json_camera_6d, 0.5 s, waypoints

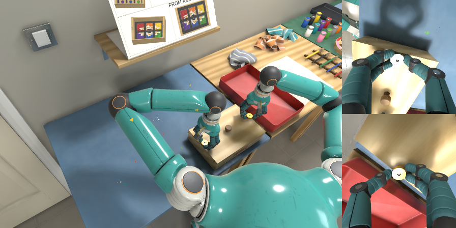R 348 5 1011, -4 61 80, -99 -15 7, 24, tips 0 -22 146, 12 20 147, -12 20 147. L 132 111 914, -4 63 77, -72 -55 42, 17, tips 0 16 145, 12 -16 146, -12 -19 146. Base. Camera 862, 3 -63 -78
{"right": {"position": [0.348, 0.005, 1.011], "rotation": [-0.162, 0.782, -0.602, -0.986, -0.151, 0.070], "gripper": 0.024, "thumb": [0.000, -0.022, 0.146], "index": [0.012, 0.020, 0.147], "middle": [-0.012, 0.020, 0.147]}, "left": {"position": [0.132, 0.111, 0.914], "rotation": [-0.693, 0.542, -0.475, -0.720, -0.554, 0.418], "gripper": 0.017, "thumb": [0.000, 0.016, 0.145], "index": [0.012, -0.016, 0.146], "middle": [-0.012, -0.019, 0.146]}, "base": [0.000, 0.000, 0.000]}

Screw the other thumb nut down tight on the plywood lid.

{"right": {"position": [0.349, 0.006, 1.011], "rotation": [0.394, 0.741, -0.545, -0.918, 0.287, -0.273], "gripper": 0.024, "thumb": [0.000, -0.021, 0.145], "index": [0.012, 0.020, 0.147], "middle": [-0.012, 0.020, 0.147]}, "left": {"position": [0.133, 0.111, 0.914], "rotation": [-0.693, 0.542, -0.475, -0.720, -0.555, 0.418], "gripper": 0.001, "thumb": [0.000, 0.006, 0.141], "index": [0.012, -0.009, 0.144], "middle": [-0.012, -0.011, 0.143]}, "base": [0.000, 0.000, 0.000]}
